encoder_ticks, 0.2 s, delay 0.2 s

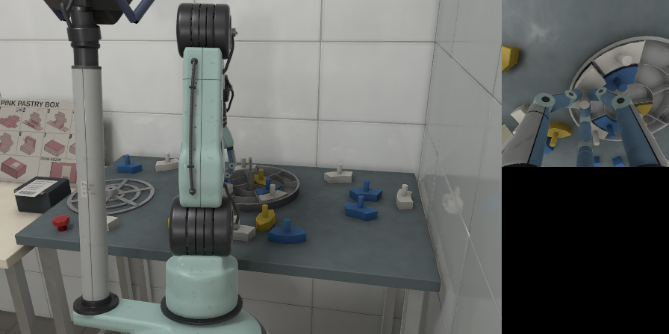R joints -15 0 116 -3 53 52, 359 93 83, 0 0 -100, 81 -59 0, 9, tips 0 -13 146, 10 5 146, -12 7 146. Torso joints 153. Base. Camera -802 -294 600, 90 23 -37, 23 -97 -2
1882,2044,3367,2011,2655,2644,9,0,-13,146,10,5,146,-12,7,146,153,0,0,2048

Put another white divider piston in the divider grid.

1880,2047,3369,2010,2650,2647,0,0,-2,140,-6,-3,137,3,-2,137,153,0,0,2048
